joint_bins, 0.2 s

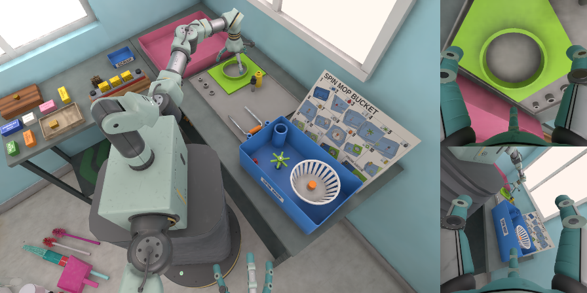R joints 78 100 -92 126 -26 75 125, 263 -249 291, -1 100 -7, 93 4 38, 142, tips 0 -82 147, 71 41 147, -71 41 147. L joints 102 83 -118 50 -107 95 -138, 323 755 82, -1 0 -100, 26 -97 0, 142, tips 0 94 139, 79 -46 141, -81 -47 140. Torso joints 342. Base. Camera 248 -305 984, -3 51 -86, 100 -6 -8

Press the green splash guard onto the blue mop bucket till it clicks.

128 128 128 128 128 128 128 255 128 128 128 128 128 128 128 128 128 112 125 128 123 146 112 130 255 128 126 129 125 130 129 131 129 129 128 128 128 128
